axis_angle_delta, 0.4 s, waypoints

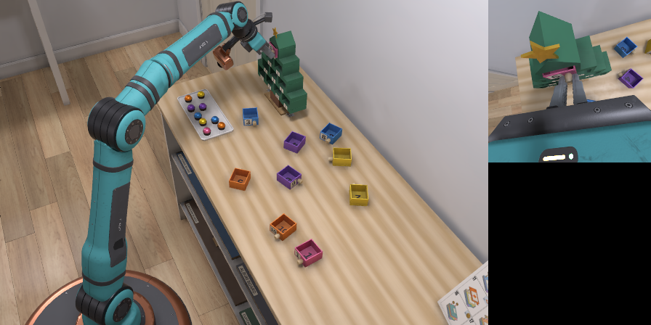R 926 173 246, 57 -18 -80, -31 -95 -1, 12. Base. Camera -168 -968 1322, 45 54 -71, 75 -67 -3

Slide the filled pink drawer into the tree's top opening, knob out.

position: 0.7 -0.3 0.0; rotation: -0.42 -0.90 0.15 0.5; gripper: 0.0
base: 0.0 0.0 0.0
